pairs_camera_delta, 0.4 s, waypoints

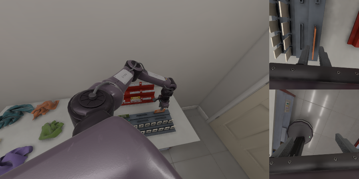R 463 390 176, 0 69 73, 55 61 -58, 110. L 235 163 804, 0 69 73, -16 -72 68, 24. Base. Head 57 46. Camera 841, 0 -69 -73

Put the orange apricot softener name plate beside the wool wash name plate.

R: position x=+0 y=+0 z=+0 rotation rx=+0.1 ry=+0.0 rz=-0.1 | L: position x=+2 y=+28 z=+30 | base forward=+0 left=+0 turn_left=+0.0 | head pan=-0.1 tilt=+0.0
